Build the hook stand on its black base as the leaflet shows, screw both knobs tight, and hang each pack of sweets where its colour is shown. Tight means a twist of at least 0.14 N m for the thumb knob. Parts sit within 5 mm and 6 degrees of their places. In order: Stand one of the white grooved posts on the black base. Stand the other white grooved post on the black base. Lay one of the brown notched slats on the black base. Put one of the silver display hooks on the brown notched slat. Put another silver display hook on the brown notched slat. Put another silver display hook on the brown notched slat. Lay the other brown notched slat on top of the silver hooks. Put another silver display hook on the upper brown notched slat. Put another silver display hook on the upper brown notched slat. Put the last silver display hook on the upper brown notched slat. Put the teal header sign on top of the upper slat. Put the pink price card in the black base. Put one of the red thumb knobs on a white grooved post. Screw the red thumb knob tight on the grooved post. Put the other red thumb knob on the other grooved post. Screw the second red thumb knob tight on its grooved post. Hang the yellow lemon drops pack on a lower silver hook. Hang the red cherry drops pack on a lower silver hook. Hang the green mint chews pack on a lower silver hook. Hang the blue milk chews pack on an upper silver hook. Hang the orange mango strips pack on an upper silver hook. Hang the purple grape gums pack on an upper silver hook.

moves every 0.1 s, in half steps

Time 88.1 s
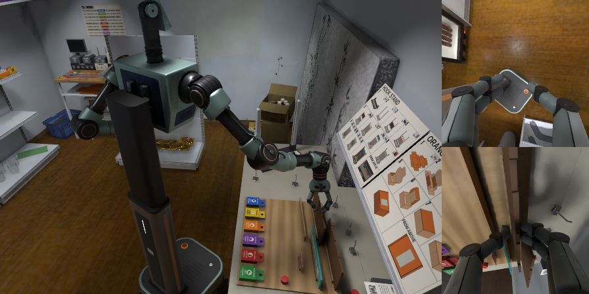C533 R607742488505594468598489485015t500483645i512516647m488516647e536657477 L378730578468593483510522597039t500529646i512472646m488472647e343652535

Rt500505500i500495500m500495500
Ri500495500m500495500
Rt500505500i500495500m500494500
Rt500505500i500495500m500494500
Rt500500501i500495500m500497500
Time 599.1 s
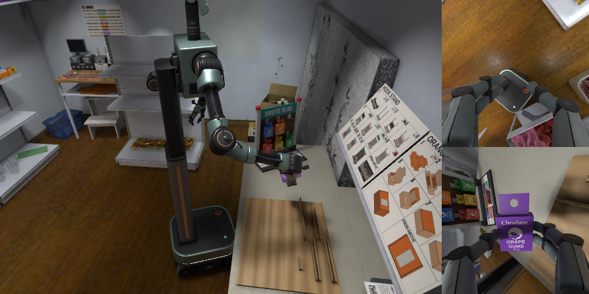C533 R579724532510574566521563426050t500466645i512534646m488534646e499652495 L451728681464593506568522570039t500529646i512472646m488472647e397650669

R550428575520484483500
R548426575519482482500
R544422573520482480500
R541418570520482480500
R537416568519480482500
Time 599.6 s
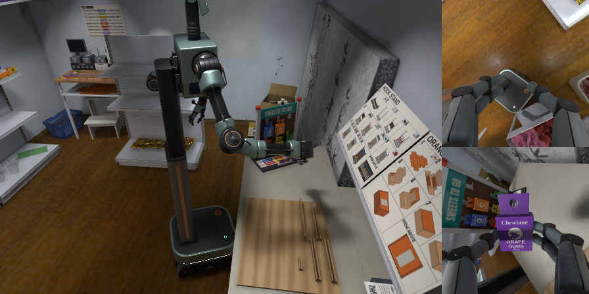C533 R592704551509560580543570443050t500466645i512534646m488534646e508656502 L451728681464593506568522570039t500529646i512472646m488472647e397650669

R534412568517480480500
R530410566519480479500
R524408563519478479500
R521414556514480480500
R515424545513484481500
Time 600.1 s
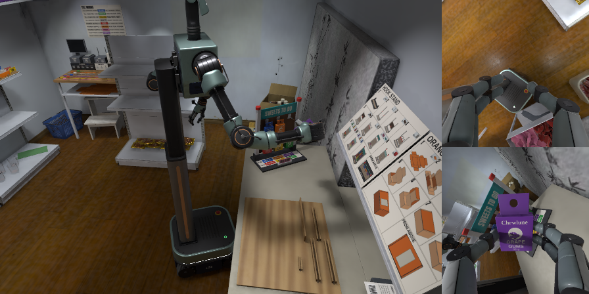C533 R600680568503545589565567464050t500466645i512534646m488534646e519657510 L451728681464593506568522570039t500529646i512472646m488472647e397650669

R507442533510488487500
R502462521506492492500
R501480510503496495500
hold
hold
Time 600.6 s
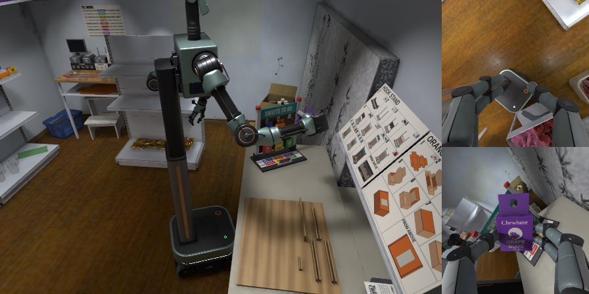C533 R601671573500541591572563472050t500466645i512534646m488534646e523657513 L451728681464593506568522570039t500529646i512472646m488472647e397650669

hold
hold
hold
R496500501
R494500500
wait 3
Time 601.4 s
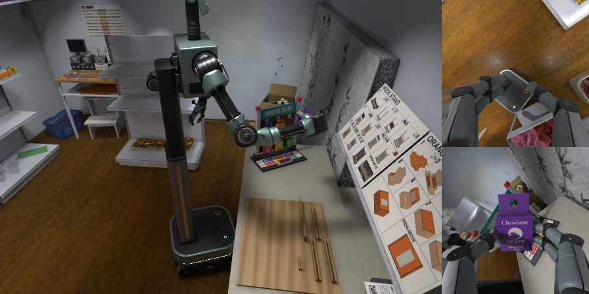C533 R601672573500541591572563472050t500466645i512534646m488534646e522657513 L451728681464593506568522570039t500529646i512472646m488472647e397650669

R498498501
R498504501e501506502 L498506501e502508499
R498514501e501516502 L498516501e502516499
R498522501e501526502 L497524500e500526500
R497528500e502534499 L497530500e500534500
R497536500e500540500 L497538500e500542500
